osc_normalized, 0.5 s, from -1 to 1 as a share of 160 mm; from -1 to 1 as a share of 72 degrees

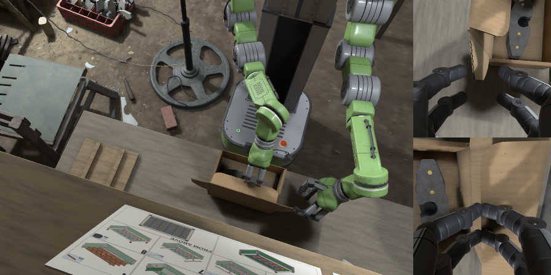R 637 19 196, 50 1 -86, 86 2 50, 0, tips 19 -5 144, 18 5 145, -18 4 145, -18 -5 146. L 670 181 224, 17 -46 -87, -98 -8 -15, 35, tips 18 26 146, 18 -25 146, -18 -25 146, -18 26 147. Base. Camera 1010 7 1400, -36 -13 -92, -31 95 -2

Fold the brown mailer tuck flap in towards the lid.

[-0.089, -0.124, 0.399, -0.005, 0.097, -0.001, 0.33, 0.001, -0.236, 0.062, 0.000, 0.290, 0.097, 0.000, 0.297, 0.091, 0.000, -0.314, 0.102, 0.000, 0.000, 0.000, 0.000, 0.000, 0.000, 0.44, 0.000, 0.000, 0.000, 0.000, 0.000, 0.000, 0.000, 0.000, 0.000, 0.000, 0.000, 0.000, 0.000, 0.000, 0.000]
